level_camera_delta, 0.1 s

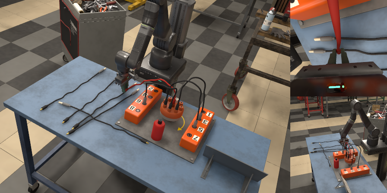R 23 995 1298, 12 99 12, -56 16 -81, 14. Base. Camera 1028, 9 62 78, 99 -14 0

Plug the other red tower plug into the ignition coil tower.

R499464499500499499486 B500500500
